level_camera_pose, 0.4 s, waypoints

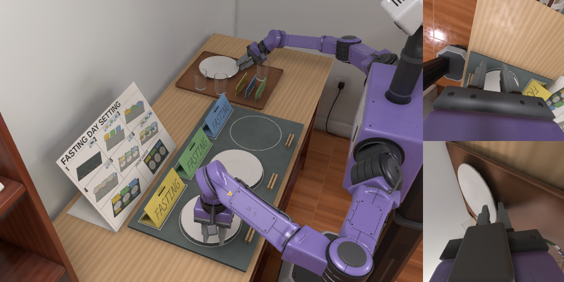R 138 1060 1624, -74 67 3, 67 74 -2, 22. L 8 930 601, 1 99 -11, -97 3 24, 32. Base. Camera 1094, 0 69 72, 100 0 0
R535765656426567503567574498022 L502733400501599489403503524032 B500500500

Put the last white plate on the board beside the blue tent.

R531766656426567503567574498022
